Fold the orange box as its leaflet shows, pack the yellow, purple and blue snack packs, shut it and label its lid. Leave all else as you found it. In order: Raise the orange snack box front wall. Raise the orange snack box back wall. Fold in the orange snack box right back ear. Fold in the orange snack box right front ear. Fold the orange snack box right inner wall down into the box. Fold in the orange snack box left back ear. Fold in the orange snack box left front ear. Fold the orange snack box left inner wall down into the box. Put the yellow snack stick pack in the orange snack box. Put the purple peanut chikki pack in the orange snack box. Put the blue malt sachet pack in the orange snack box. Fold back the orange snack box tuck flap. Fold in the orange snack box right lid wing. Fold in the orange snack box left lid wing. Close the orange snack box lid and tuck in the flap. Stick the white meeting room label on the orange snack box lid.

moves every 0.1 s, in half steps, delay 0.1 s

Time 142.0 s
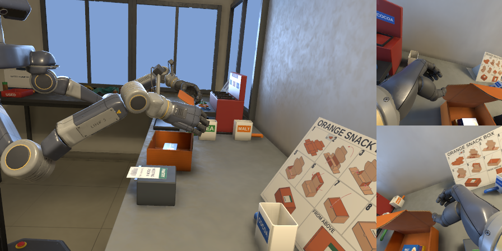C515 R507555467525550583596500471031t515524624i521570625m504570625r488570622l472573609e405572411 L510554575521550416403501476031t515476624i521430625m504431625r488430621l473428609e411565578

L500502500
hold
hold
hold
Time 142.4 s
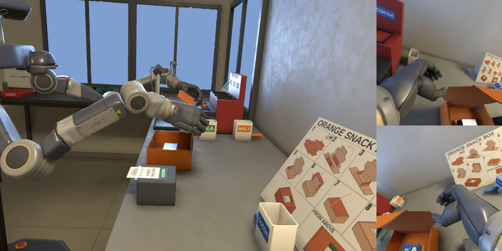C515 R507555467525550583596500471031t515524624i521570625m504570625r488570622l472573609e405572410 L510555576521550416403500476031t515476624i521430625m504431625r488430621l473428609e412563579

R497500499
R497500497 L497500497
hold
hold
hold
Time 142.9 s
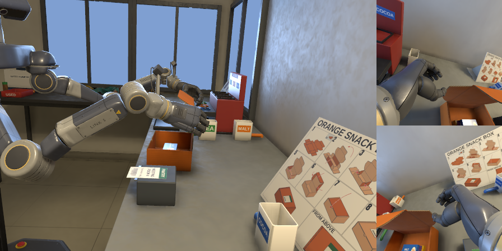C515 R507555467525550583596500471031t515524624i521570625m504570625r488570622l472573609e405572410 L510555575521550416403500476031t515476624i521430625m504431625r488430621l473428609e412563578

R498504521t500503500i500496500m500495500r500495500l500495500 L495504477t500495500i500504500m500505500r500504500l500505500
R498510545 L492510454
R496514554i500496500m500495500r500495500l500495500 L491514444500498500500i500504500m500505500r500504500l500505500
R497512549t500503500i500496500m500495500r500495500l500495500 L491512446t500496500i501504500m500505500r500504500l500505500
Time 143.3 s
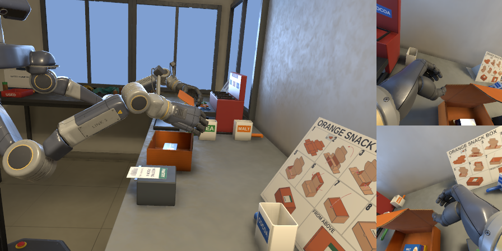C515 R507556471525550583596500471025t515526624i521567625m504566625r488567622l472569609e406573412 L510557570521550416403500476024t515473624i520433625m504434625r488433621l472432609e411567576

R496508541i500496500m500495500r500495500l500495500 L492508454i501504500m500505500r500504500l500505500
R496506528t500503500i500496500m500495500r500495500l500495500e507496508 L492504469t500497500i500504500m500505500r500504500l500505500
R498504513t500503500i500496500m500495500r500495500l500495500 L495502485t500497500i500504500m500505500r500504500l500505500
Ri500496500m500495500r500494500l500495500 L496500495t500496500i500504500m500505500r500504500l500505500
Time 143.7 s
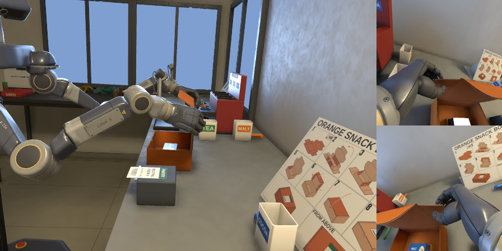C515 R507559480525550583596500471017t515529624i521562625m504561625r488561622l472563609e407574416 L508559561522550416403500474015t515469624i521438625m504440625r488437621l472437609e410574571

Rt500503500i500496500m500495500r500494500l500495500 Lt500496500i500504500m500505500r500504500l500505500
R494498502500502500500t500503500i500495500m500495500r500494500l500495500 L495498497500496500500t500496500i500504500m500505500r500504500l500505500
R483498505500518500500t499503500i500495500m500495500r500500499l500495500 L484500495500480500500t500496500i500505500m500505500r500504500l500505500
R470500512498538501500t499504501i500495500m500496500r500502499l500496500 L471500488500462500500t500501500i500505500m500501500r500505500e464564480
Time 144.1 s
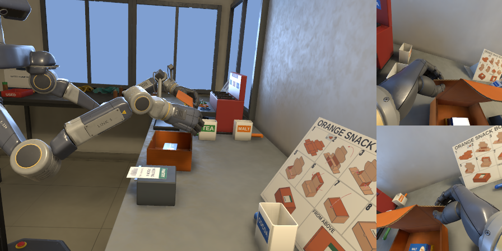C515 R507559481527550582595500469007t516533624i521556625m504554625r488554622l472556609e407575416 L508559560525550417404500471005t515465624i521443625m503446626r487442622l472444609e408578569

R463498516500546500500i500495500 L465500482500454500500t500501500i500505500r500499500
R465498522500548500500t501504499i500498499m500499499r500498499l500496500 L466500477500452500500t500496499i500501500m501503499r500501499l500504500
R469498529502548499500t502511496i500496498m500497498r500498499l501498499 L469500470498452501500t501490497i499502498m501505498r500503499l501501500
R472500538502546499500t503516494i499495497m500495497l502497499 L473500460498454501500r500502499l502502499
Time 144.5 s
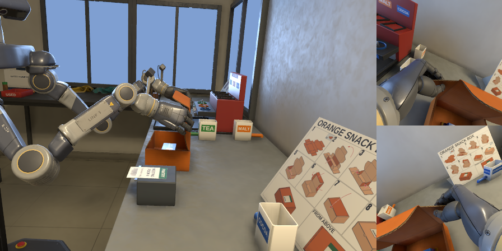C515 R501559483553551567579500438002t514535624i521551625m504553626r487557622l470554610e406580423 L502559559552551431420501440002t515464624i521448625m504446626r487442622l470447610e400591562

R472500543503542497500t502513495l503497499 L473502456497460499500l503503499
R470502543503536495500t502512495i499490496m501491496l503499500 L473504456498466494500t501494499i500504499m500506498r501501500l502500500
R469506541501528491500t501511496i500488496l502501500e508500546 L473506460498472492500t501494498i500506498
R470510537501520489500t501511496i500489496m500492497l501500500e502504533 L471512463499480490500t500492497i500508497l501500500
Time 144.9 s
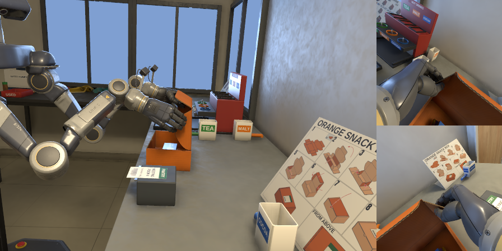C515 R497559488571549551559499419000t515539623i520553625m504553626r488556621l471551609e408580432 L498560553569549447439501421000t516461624i520445625m504447626r487444621l472449609e395596555

R465518530501512485500m500495498e489520518 L465520469500488485500t499490497r500501500
R457528524500506481500t500513495i499490496 L460530473498496482500t499489496i500510496m501506497
R454536519500500479500 L458538480498502480500i499509497r500501499
R454542515500494479500 L458544482500506479500t499488496i499511497m501508496r500502499
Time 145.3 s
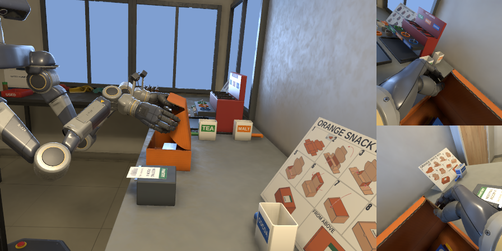C515 R490562492582540541547494412000t516538623i521554626m504552626r488556621l472551609e406584436 L490562550581540457451507413002t516461624i521443626m504446627r488445622l473449609e384604550

R459548509498490480500 L462548487500510481500
R464552507496490482500e449544470 L468552491501512485500t499488496i499513496m500510495r500501500
R470552505498488486500t499512496e451536472 L475554493502512487500
R476548503496488489500e452532473 L479550494503512489500
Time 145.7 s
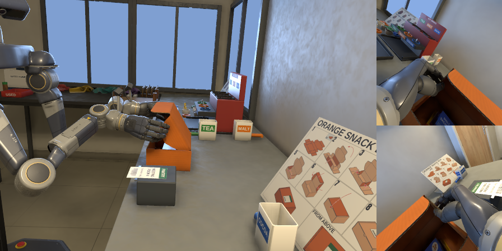C515 R481570492587526543547485413001t516538623i522555626m504552626r488556621l472551609e395595431 L482570550585527455450515415002t515461624i521442626m504445627r488447621l473449609e365612550

R485534505e470520484 L489536493
R495516506498494501500 L499518490500506500500t501486495
Rt499515495m500495498
L503508491
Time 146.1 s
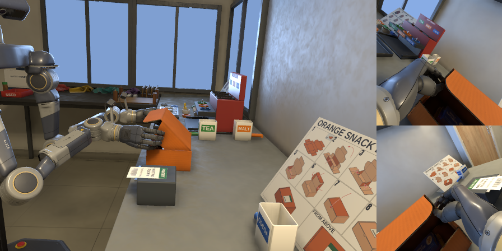C515 R478576492586521546550481415002t515536624i522554626m504552626r488556621l472551609e389599427 L478576551585521452448520417002t514462624i521443626m503446627r488447621l473449609e356614549

hold
Lt501489496i500509496m501506497
R499506504499500503500 Lt500496499i500503499m500502499
R500506506499502503500 L503506491t500501500i500499500m500499500r500499500l500499500
R500506506499502503500 L504504492t500502500i499498500m500498500r500497500l500498500
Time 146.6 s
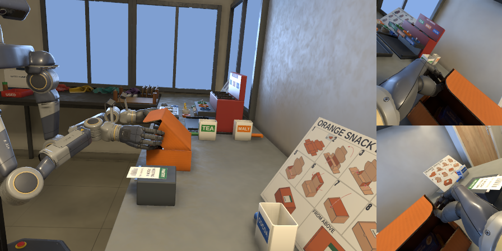C515 R478576492587521545549481415002t515536624i522554626m504551626r488556621l472551609e389599428 L478576550585521452448519417004t514463624i521442626m503446626r488447621l473449609e355614549

R499506504499502503500 Lt500503500i499497500m500497500r500496500l500496500
R499506504499504503500 L503502497t500504500i500497500m500495500r500495500l500495500
Ri498487495 Lt500512500i500490499m500488499r500488501l500483500
R499506504499500503500 Lt501519500i500481498m501478498r500482501l500481501
